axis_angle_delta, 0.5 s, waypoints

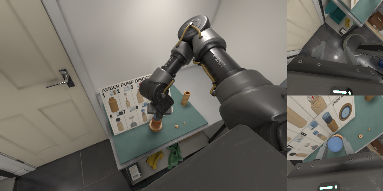R 437 -298 168, 37 -23 -90, -52 -85 0, 44. L 456 327 315, 19 -42 -89, -92 -40 0, 62. Base. Head -29 47. Camera 120 -38 737, 60 -33 -73, -48 -88 0

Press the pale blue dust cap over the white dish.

right position: 0.0 0.0 -0.1; rotation: 0.81 -0.55 0.21 0.1; gripper: 3.7
left position: 0.0 0.0 0.0
base: 0.0 0.0 0.0
